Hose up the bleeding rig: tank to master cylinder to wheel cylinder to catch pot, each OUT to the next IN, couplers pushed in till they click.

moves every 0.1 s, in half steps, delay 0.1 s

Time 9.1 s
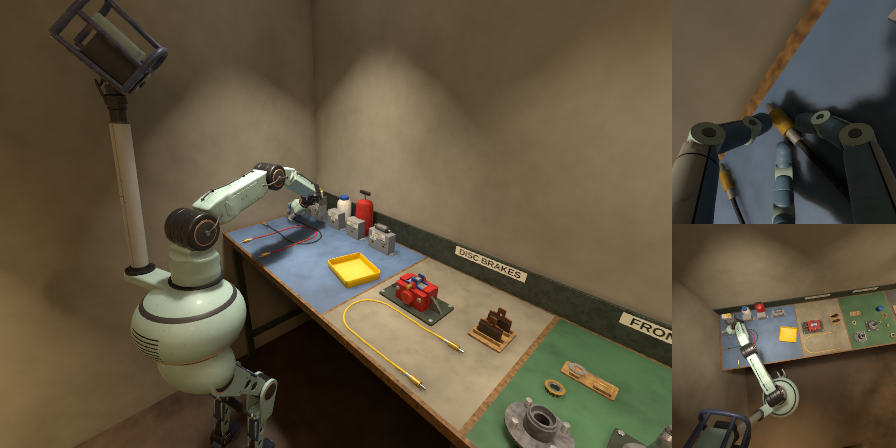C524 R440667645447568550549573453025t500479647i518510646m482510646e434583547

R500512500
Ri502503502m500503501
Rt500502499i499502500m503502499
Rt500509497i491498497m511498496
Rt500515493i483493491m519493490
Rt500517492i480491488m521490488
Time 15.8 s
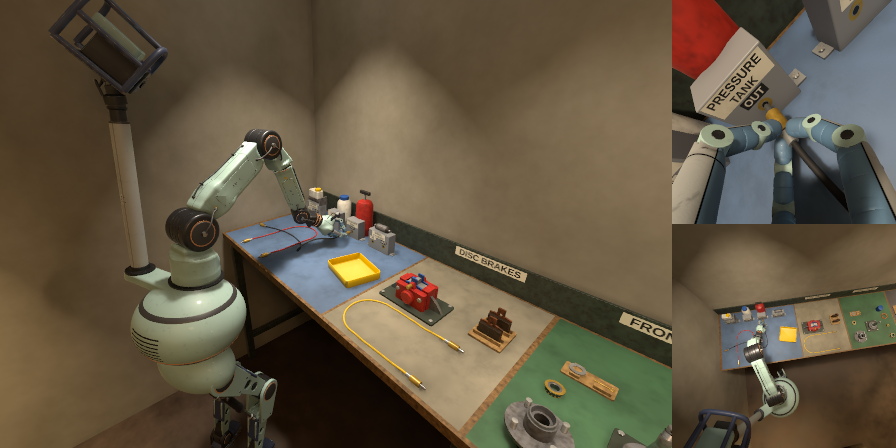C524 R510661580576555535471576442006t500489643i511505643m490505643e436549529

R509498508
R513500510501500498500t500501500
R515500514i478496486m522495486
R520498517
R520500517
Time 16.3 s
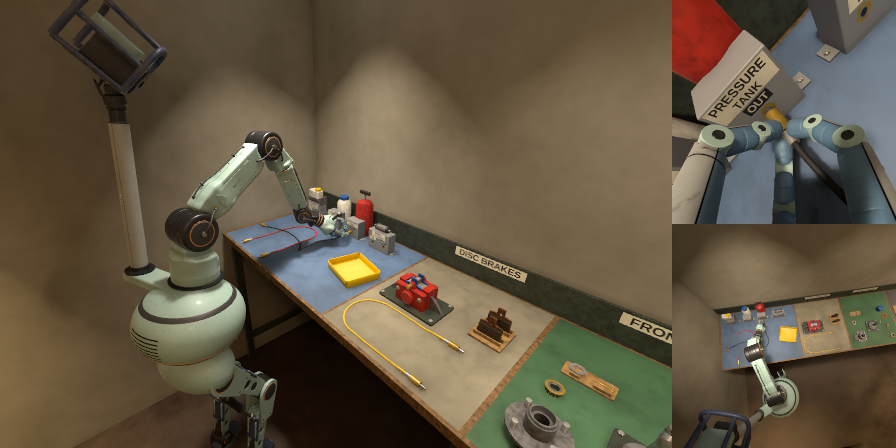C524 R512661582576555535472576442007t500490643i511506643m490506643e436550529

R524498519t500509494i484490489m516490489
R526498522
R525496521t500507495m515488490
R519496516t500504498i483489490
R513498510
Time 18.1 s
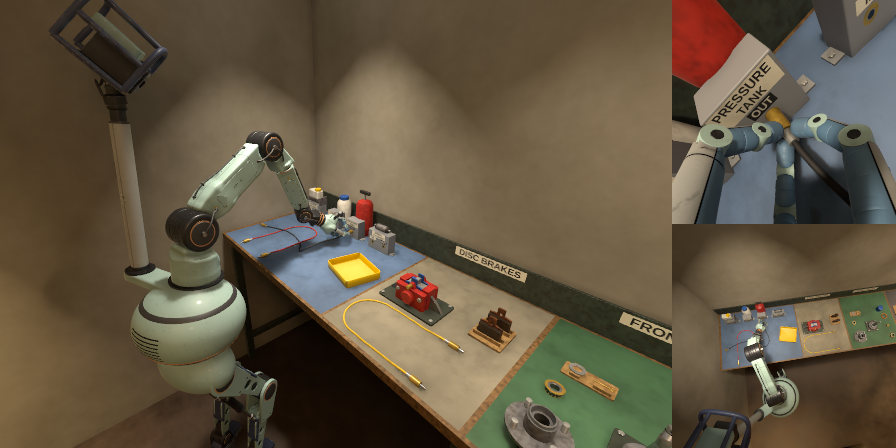C524 R513661583576555535472576442010t500491641i513508643m488509643e437551530

R493488496
R481472493499498502500t500502499
R463454496491490507500i498499500m501500500
R445446502483480513500t500495502i500500501m500500501
R425446514478468517500t500491504i503501502m497500502
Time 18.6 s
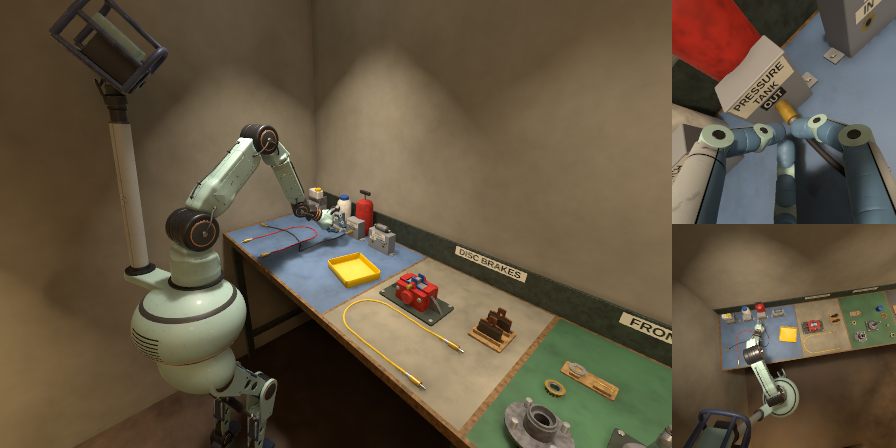C524 R509656582574557536472574439009t500493640i513509643m488509643e433544526

R409454525474458520500t500490505i504502503m496501503
R409468528476456521500t500492504i504501503m496501503
R415478529481456521500i503501502m497501502
R423484529484458519500t500497501
R430490528488460516500m498500500
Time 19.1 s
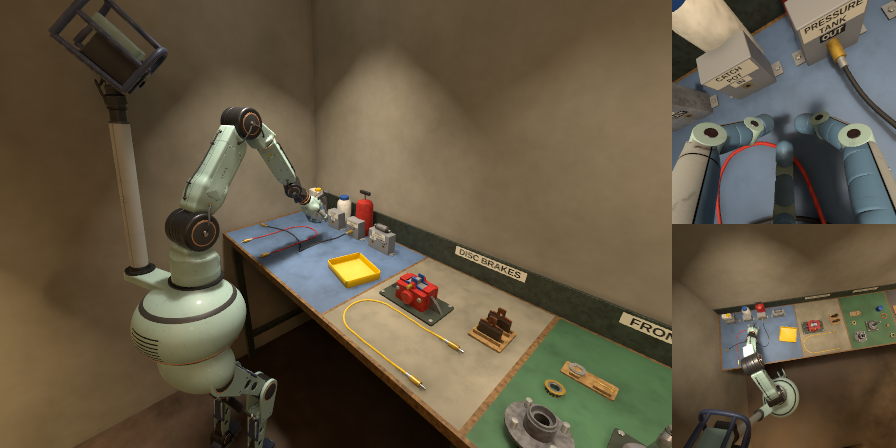C524 R483645589545578545489554417023t500481646i517510646m483510647e422530517

R433494528491460516500
R429494530493458517500i501500500
R421498535494454518500
R412502539496446519500
R407508540499442521500
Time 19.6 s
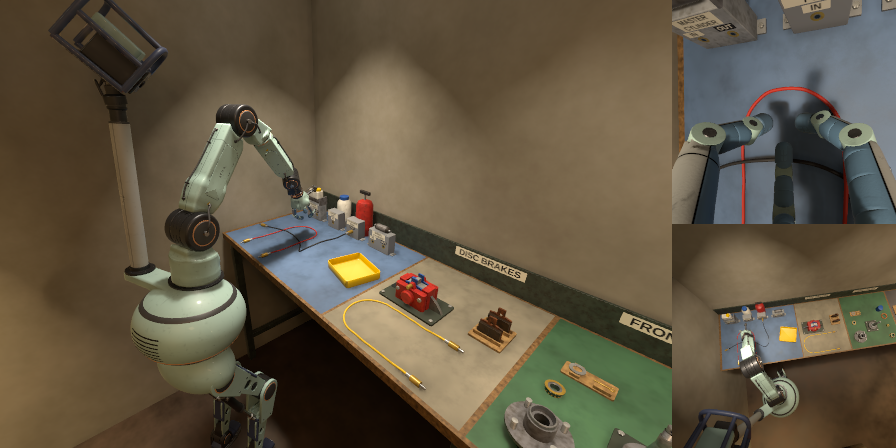C524 R464644596517585549513548413025t500480646i518510647m482510647e419527516

R404512541503440523500
R407516540506440525500
R411522540510440527500
R414528540514442527500
R418532537517446526500
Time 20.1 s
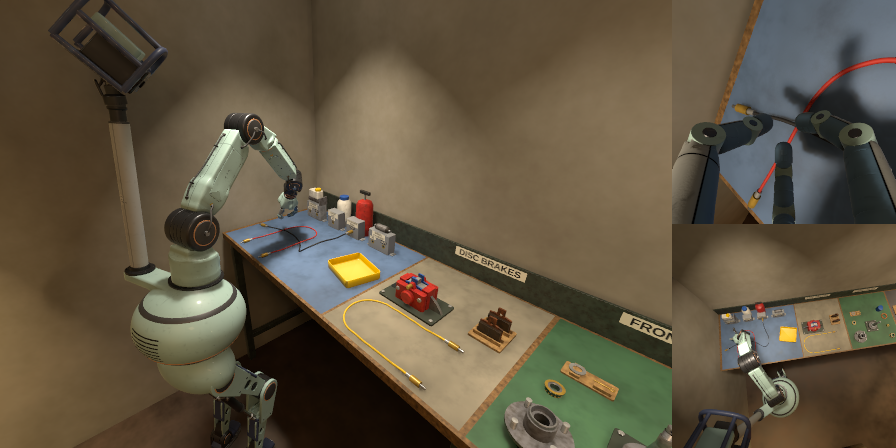C524 R435648609467581548549558435026t500479646i518510647m482510647e422535524

R432534529518454525500
R446536524517462522500
R461534519512474514500
R473530514507486509500
R487516506504494505500
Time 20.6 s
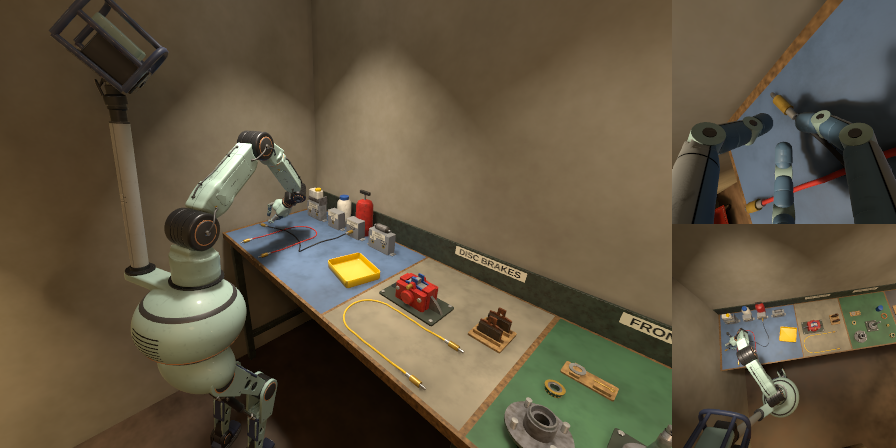C524 R419657615438567541556574463026t500479646i518510647m482510647e427551536

R496506502
R500500500500500500500
hold
hold
R483522509
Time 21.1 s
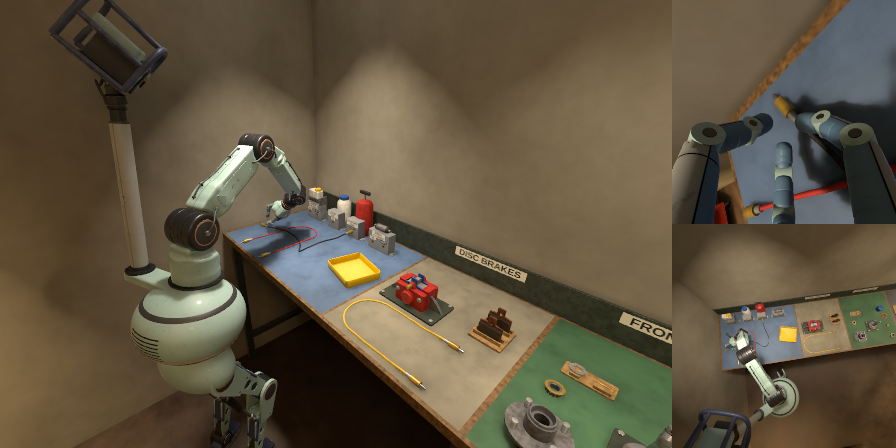C524 R418658616437566541555575465026t500479646i518510647m482510647e427554538

R467540520
R466540522
R473532514
R487524506500500500500
R496518502
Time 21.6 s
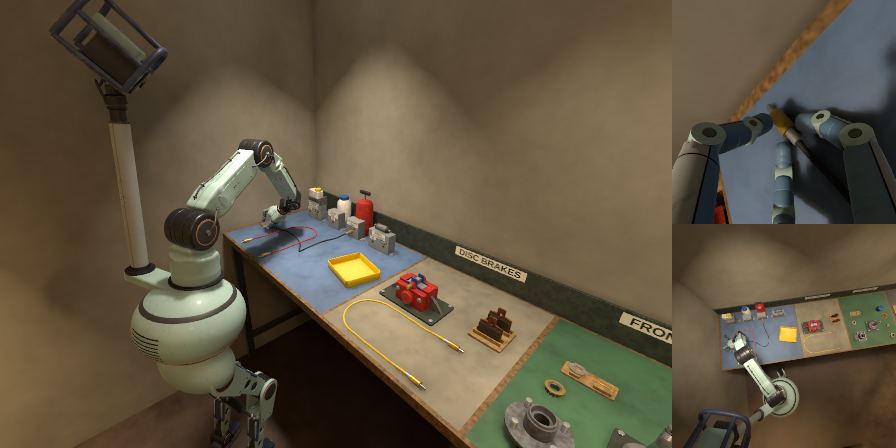C524 R411666620436566541555575465026t500479646i518510647m482510647e425559543

hold
Ri501504501m500504501
Rt500502499i498502500m503502500
Rt500508497i491498497m511498496
R497506501t500514494i483493492m518493491
Rt500517492i479491488m521491488
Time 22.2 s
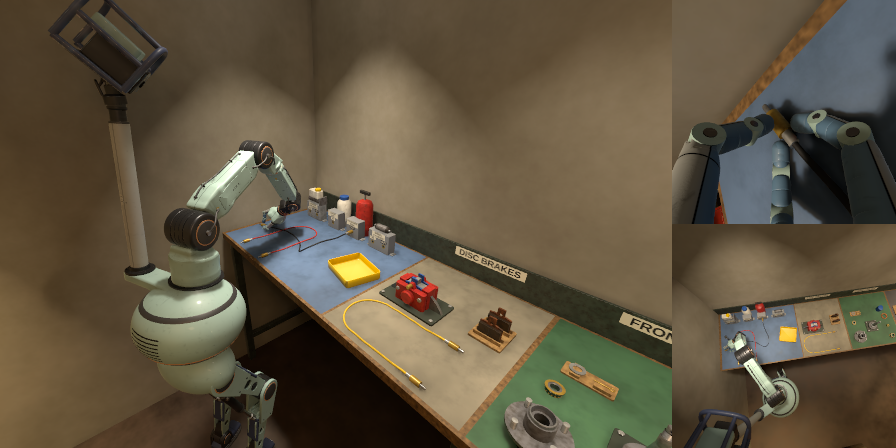C524 R411668620436566541555575465017t500482645i515506644m485506645e425561543

Rt500509496i486494492m514494492
Rt500506498i488495494m512495494
Rt500508496i484493490m516493490
Rt500509495i483492489m517492489
R500494500
R500486500
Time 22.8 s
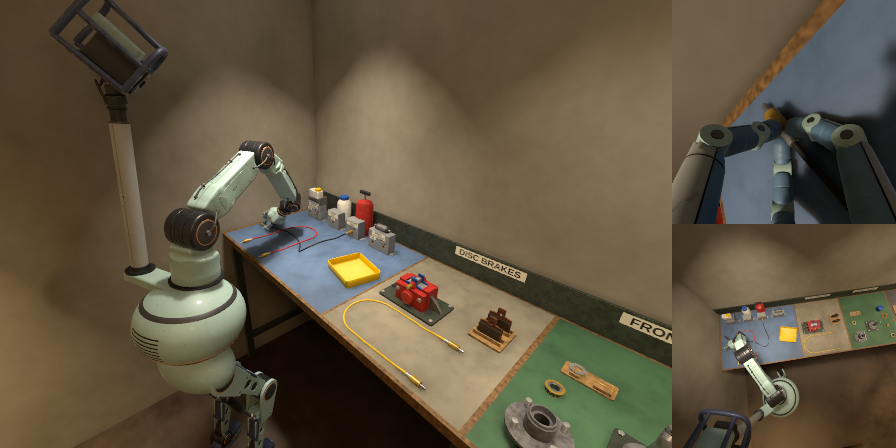C524 R411668620436566541555576465006t500489643i511504643m489504643e425561543

R500476500
R500468500i482493488m518493488
R500464500
R500464500t500506497
R500476500t500505497i483492489m516493490
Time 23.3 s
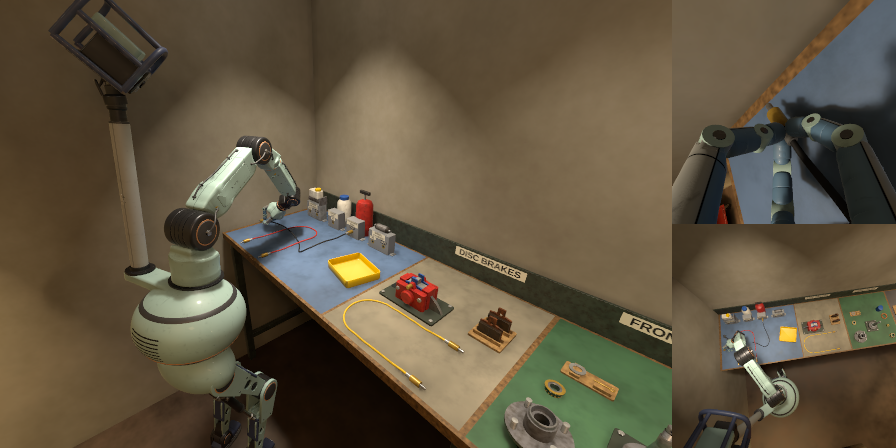C524 R411660620436566541555575465002t500494640i510503643m490503642e424556541

Rt500504498i484494490
hold
hold
R500518500
R500534500
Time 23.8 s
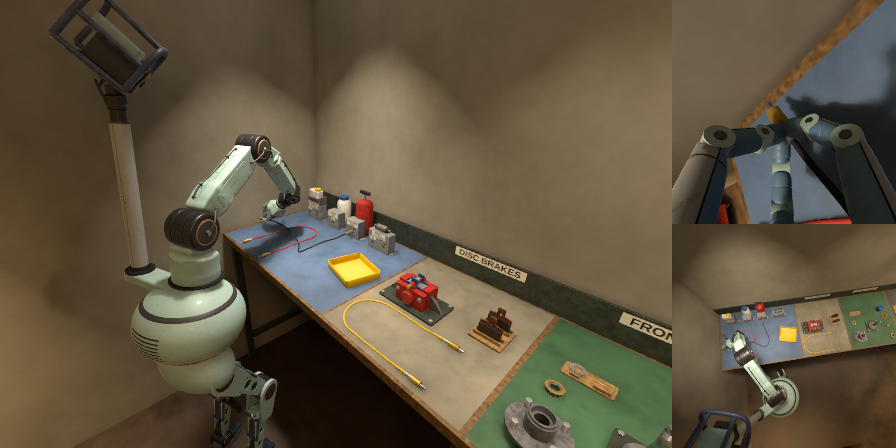C524 R411658620436566540555575465001t500494640i510503643m490502642e424554540

R499538502
R500532500
R500518500t500499500i490497494m510497495
Rt500491504i500503500m500503501
R500500500t500486506i507507504m492508504
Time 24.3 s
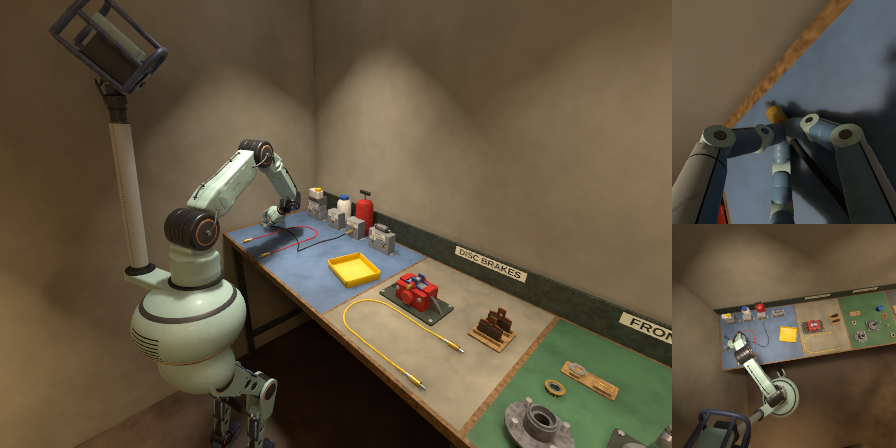C524 R410667620436566540555575465002t500493640i510503643m490502642e425560543

Rt500488505i509508504m491508504
Rm492506503
R500498500t500497501i504502501m497502501
R500488500
R504476498
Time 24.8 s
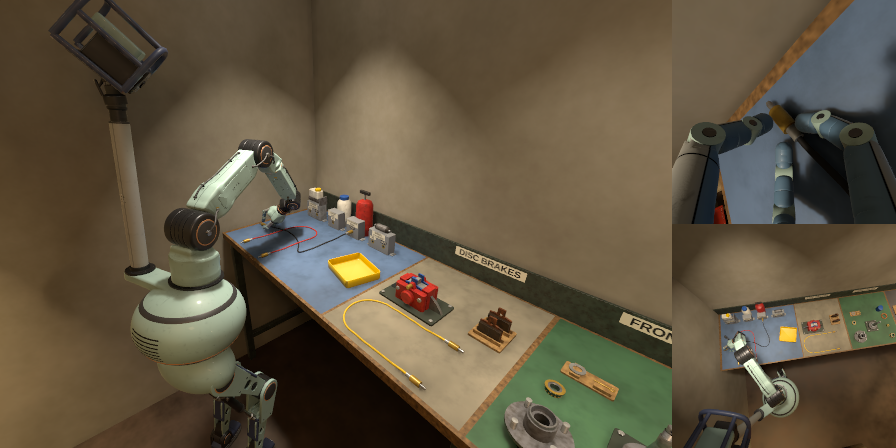C524 R411666620436566540555575465025t500480646i518510646m482510646e425560543

R526464483
R545458471
R536472479
R511492493
R500500500
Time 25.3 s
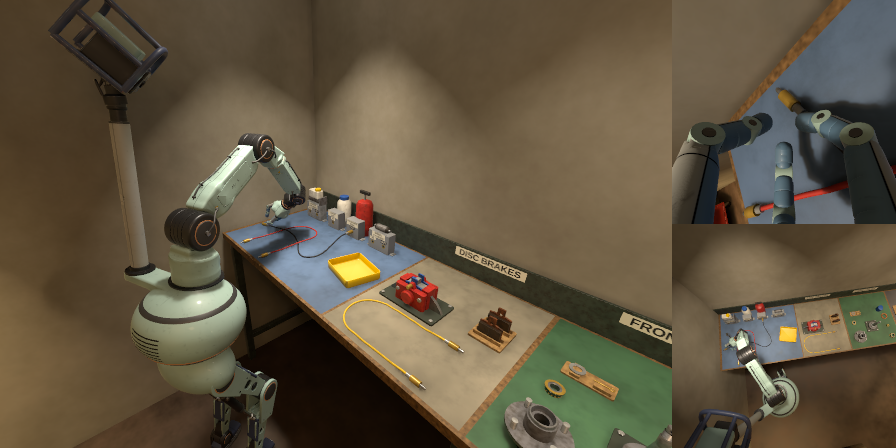C524 R417658616436566541555575465026t500479646i519510646m482510646e427554538

hold
hold
hold
hold
hold
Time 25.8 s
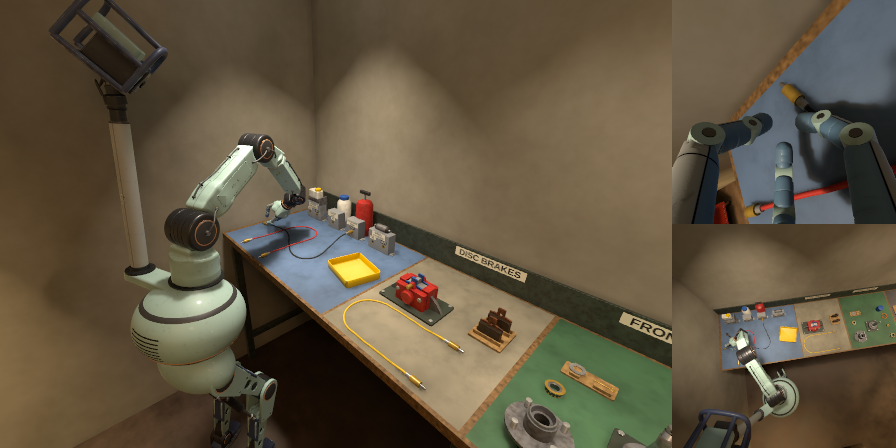C524 R417658616436566540555575465026t500479646i519510646m482510646e427554538

hold
hold
hold
hold
hold
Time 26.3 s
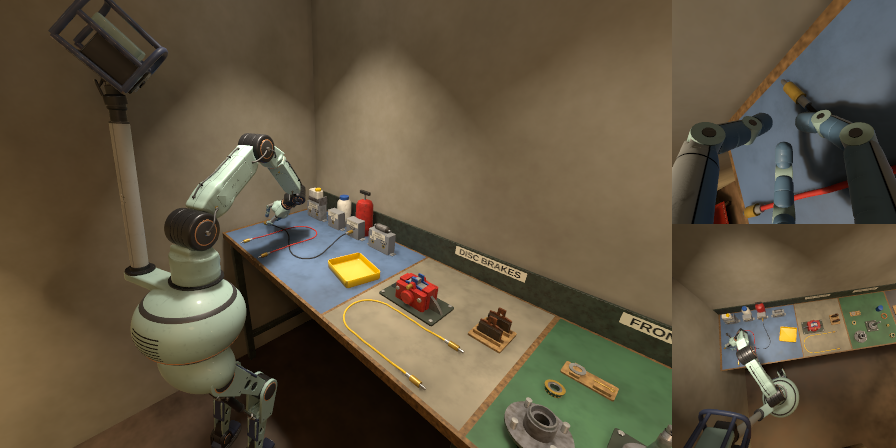C524 R417658616436566540555575465026t500479646i519510646m482510646e427554538

R489520519500498500500
R477538535500496500500
R474540536500496500500
R481530528500496500500
R491524516i500502501
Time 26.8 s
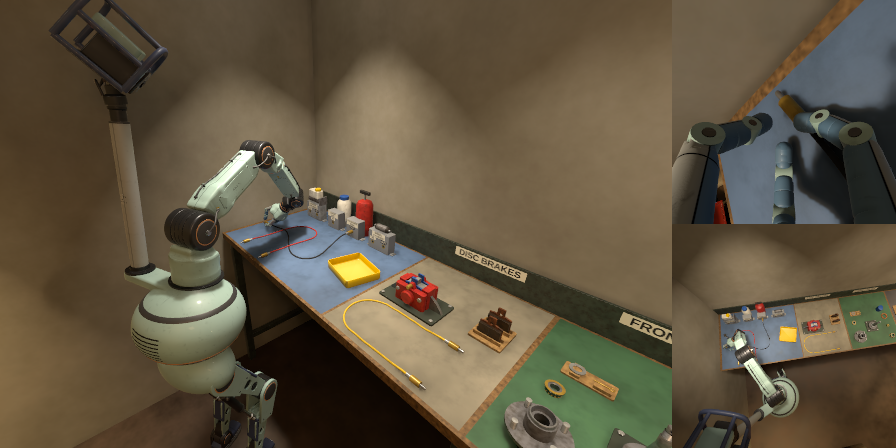C524 R413665622435566538556575466024t500479646i517506645m482510646e426560543

R495522504i503506503
R496516500t500502499i501507503m503498499
R497508501t500509497i492500498m510495496
Rt500515493i483493491m517492491
Rt500517491i479490487m521490487
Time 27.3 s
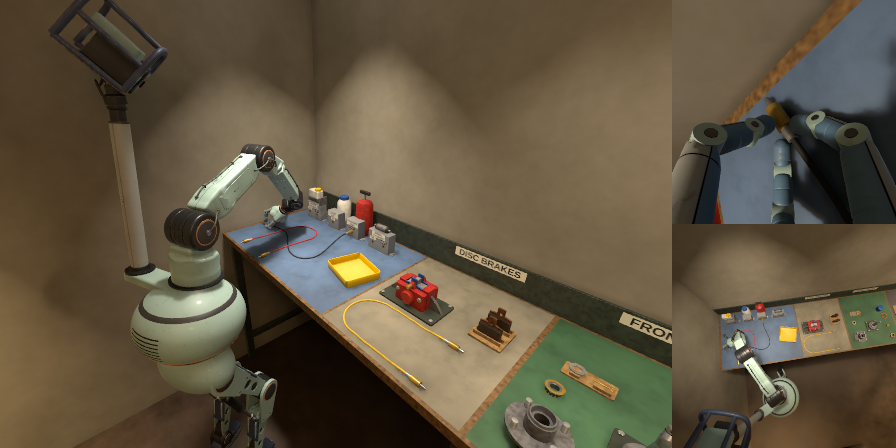C524 R412668623435566538557575467017t500482645i515506645m485507645e426564545

Rt500494504i505505504m494505504
Rt500497502i497500500m502501500
Rt500505498i488495493m511495494
Rt500515492i480490487m520490487
Rt500513493m518491488
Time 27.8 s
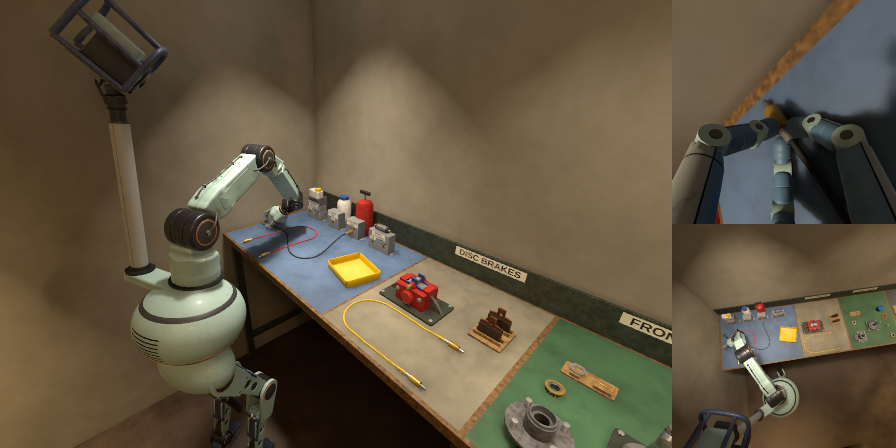C524 R412668623435566538556575467007t500488644i511504644m489504643e426564545

R500496500t500510494i482492488
R500490500m518493489
R500482500t500507497i482492488
R500472500t500506497i484493490m517495490
R500466500
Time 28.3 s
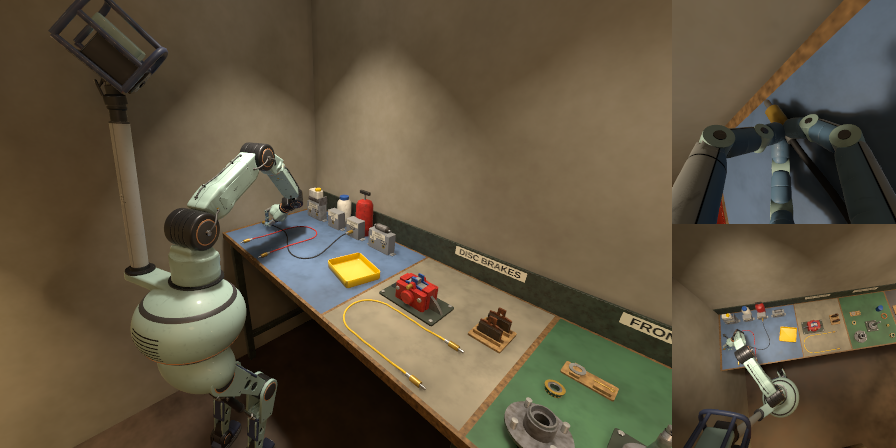C524 R412666624435566538556575466002t500493641i509503643m490502643e426563544

R501462498
R500468500
R500484500
hold
hold
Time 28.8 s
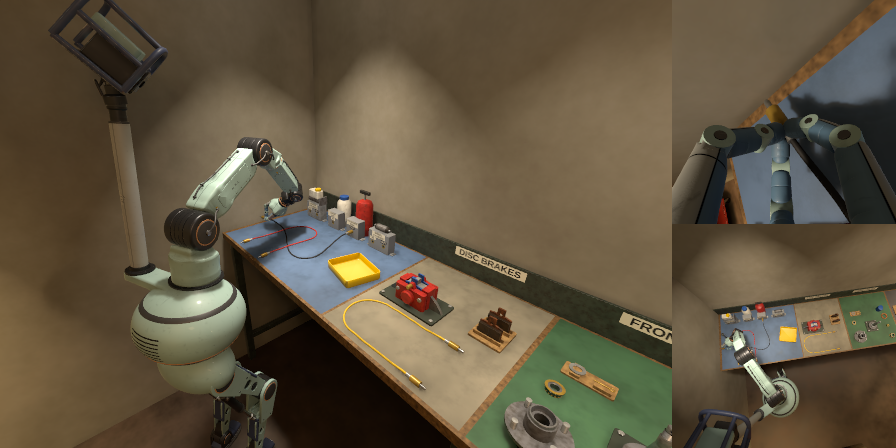C524 R412658623435566538557575466002t500493641i509503643m490502643e424558542

R500520500
R500538500
R499542502
R500536500t500505497m516494490
R500522500t500501500i489497494m511497494
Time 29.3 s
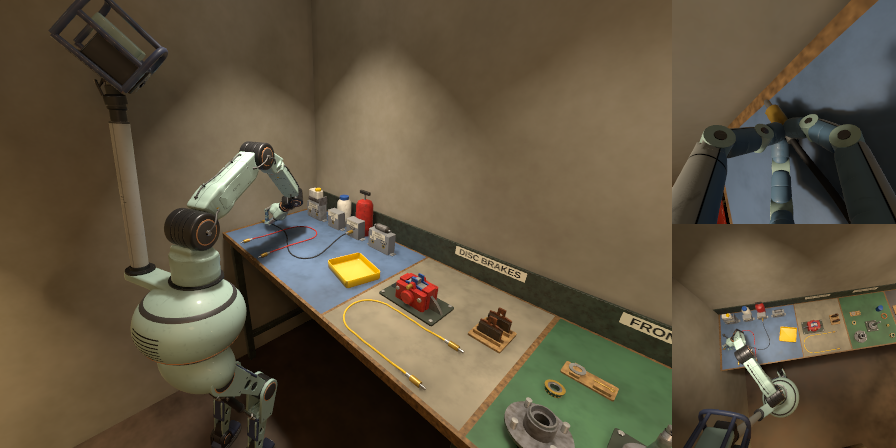C524 R412664624435566538556575467002t500493641i509503643m490502643e425562544

R500506500t500493503i500503500m500504500
Rt500487505i508507503m492508503
Rt500488505i509508504m491509504
Ri509508504m491508504
R500500500502502501500t500497501i504503502m496503502
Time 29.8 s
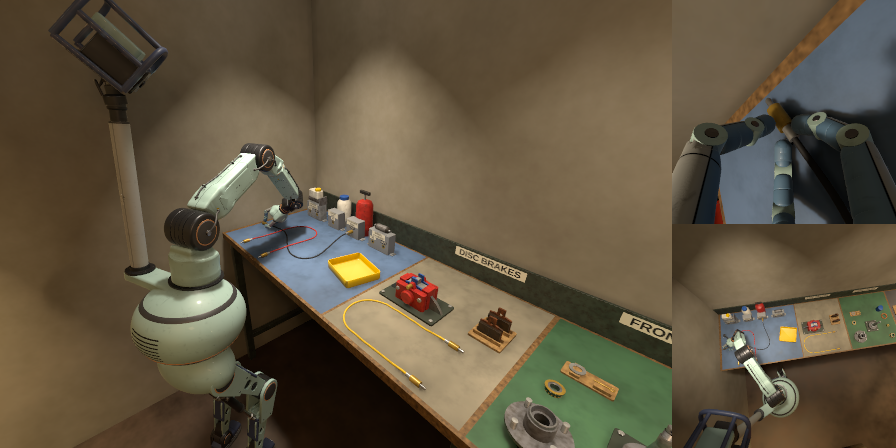C524 R412667623435566538556575467022t500481646i516509646m483509646e426564545

R496498500504508505500
R492498502505512508500
R494506503503510506500m500501500
R497514501i501501500
Ri501502500
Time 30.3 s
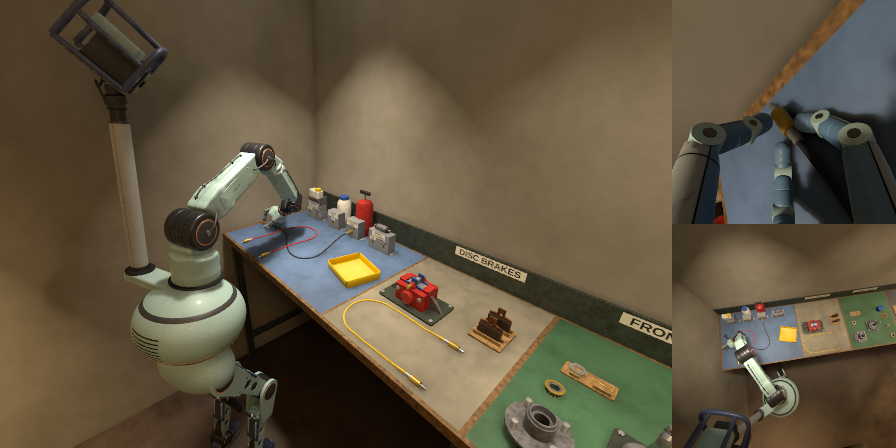C524 R411667624435562545551579465025t500479647i518509647m481509646e426563544

R497510501
Ri501506501
Rm500506501
R499506502i501507501
R500500504498500496500i501508502m500507502
R500496507496500495500i500508502m500507502
R500502507498500496500i501508502m501507501
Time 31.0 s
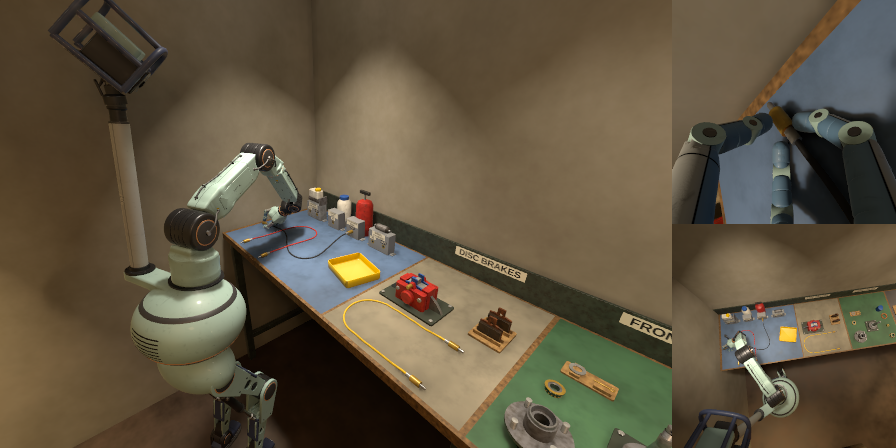C524 R411667624436562544551578465025t500479647i518508646m481508646e425563544

R501512503
Ri503506502
R499512502t500503499i499501500m504501499
Rt500506498i494498498m508498497
Rt500510496i490495496m513495495
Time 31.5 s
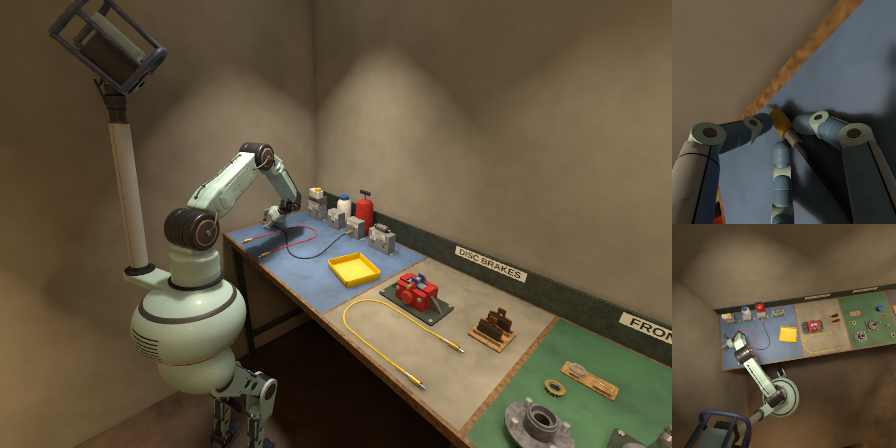C524 R411667625437564544553577464023t500480647i516508645m482508646e425563544

R499506502t500509496i489495495m512495495
Ri492498497m508497497
Rt500496502i503504502m497504502
Rt500499501i498501500m502501500
Rt500504499i493498497m507498497
Rt500507497i491497496m510496496
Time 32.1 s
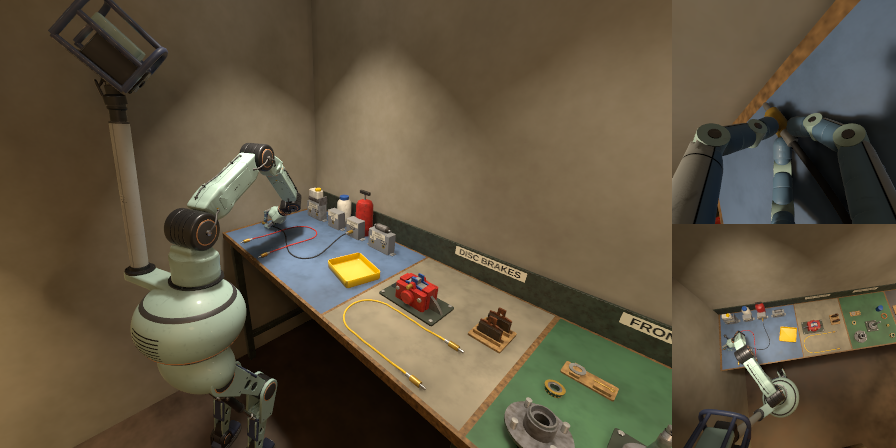C524 R411668625437564544553577464011t500485645i512505644m488505644e425563545

Rt500507497i490496496
R500494500m510496495
R500486500t500505498
R500476500i490496494
R500470500
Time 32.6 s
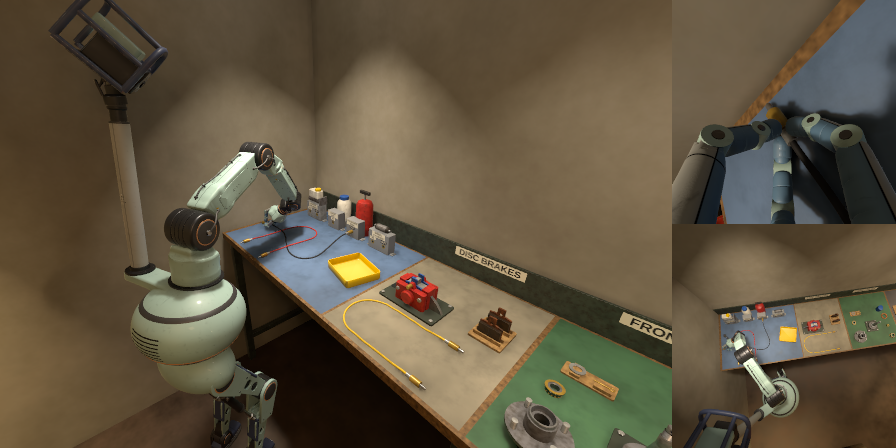C524 R411666625437564544553577464007t500489644i511504644m489504644e425562544

R500466500i489497494m511497494
R500462500t500503499i490497495
R500476500
hold
Ri489497494
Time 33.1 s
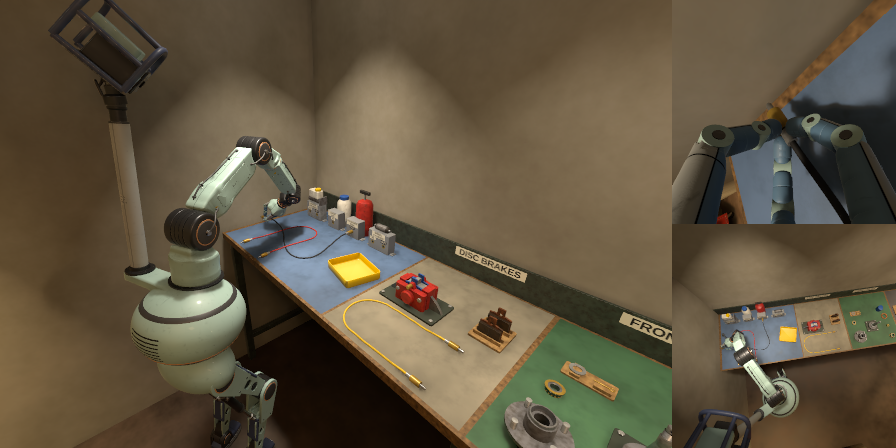C524 R411658625437564544553577464007t500489644i511504644m489504644e424557542

hold
R500498500498502499500t500504498i487496493m514496493
R502484501496510495500t500508496i483493489m518493489
R508470502492520493500i482493488m518493488
R516466505490532489500m518493488
R520468509487542487500i481493488
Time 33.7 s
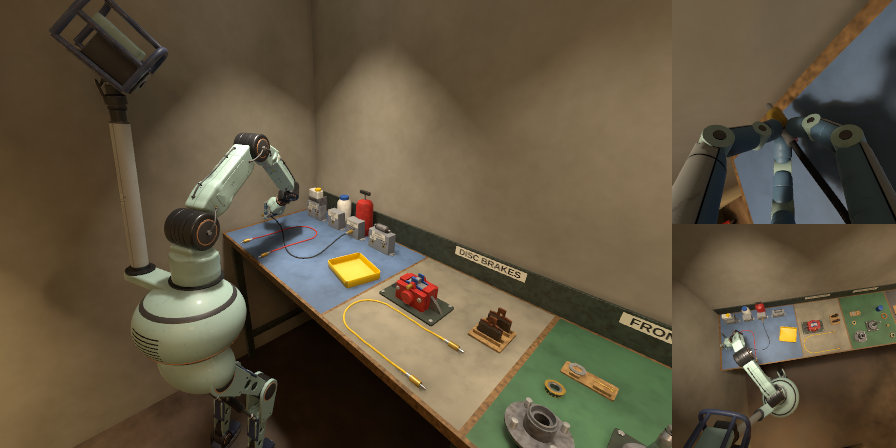C524 R412655625442567546552574457006t500490644i511505644m490504644e422552539

R523472511487548487500m519493488
R525480513488550488500
R530488513490550489500
R530492513492550490500
R531496514496550491500m519494488
